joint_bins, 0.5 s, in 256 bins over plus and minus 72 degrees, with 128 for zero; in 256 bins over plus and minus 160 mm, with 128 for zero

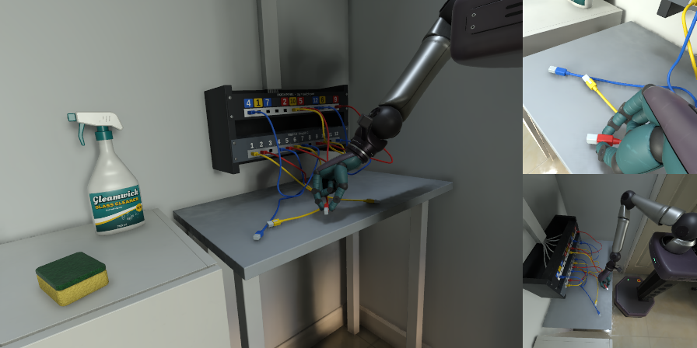R joints 48 94 38 112 -21 -13 -45, 394 127 817, -23 40 -89, 88 47 -1, 0, tips 16 36 123, 16 57 124, 7 45 63, -10 42 56, -22 42 51. Torso joints 851. Base. Camera -40 586 1031, 82 -53 -20, -56 -83 -8

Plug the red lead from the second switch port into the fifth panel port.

132 113 134 149 149 101 138 0 128 130 127 128 127 127 128 128 128 128 128 128 128 128 128 127 128 128 128
